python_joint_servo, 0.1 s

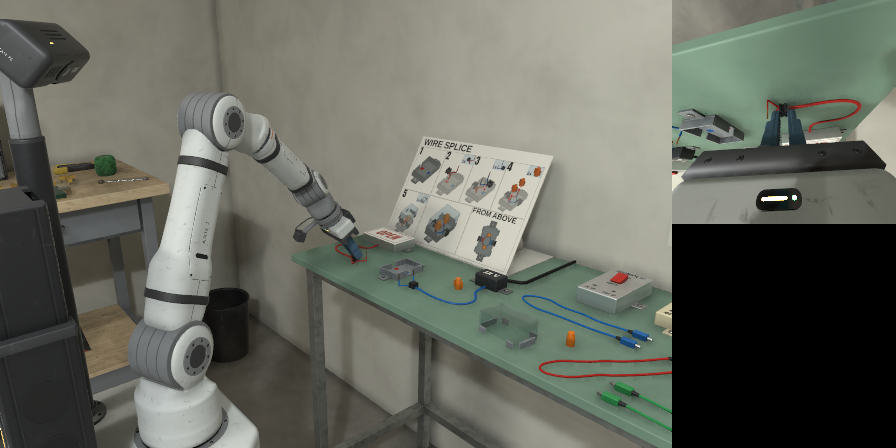R joints -24 18 110 -37 27 61, 616 184 23, 55 -5 -83, 12 99 2, 9. Torso joints 288. Base. Camera -229 -873 534, 57 76 -31, 80 -60 -3
arm.servo_j([-0.424, 0.317, 1.915, -0.647, 0.474, 1.069])
arm.gripper.move(0.009)
torso.move(0.288)
base.move(0.000, 0.000, 0.000)

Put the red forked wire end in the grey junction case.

arm.servo_j([-0.423, 0.306, 1.912, -0.632, 0.484, 1.051])
arm.gripper.move(0.000)
base.move(0.000, 0.000, 0.001)
